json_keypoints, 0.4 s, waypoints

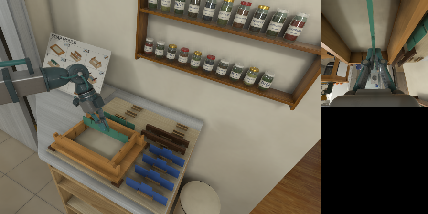R 567 -383 105, -1 -47 -88, 100 -1 -1, 3. Camera 142 -755 639, 76 26 -60, 42 -90 13
{"arm": {"points": [567.8, -326.2, 211.1, 555.3, -382.8, 105.4, 578.2, -383.0, 105.3]}}

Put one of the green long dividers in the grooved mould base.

{"arm": {"points": [567.6, -326.4, 177.2, 556.6, -383.0, 71.4, 576.8, -383.1, 71.3]}}
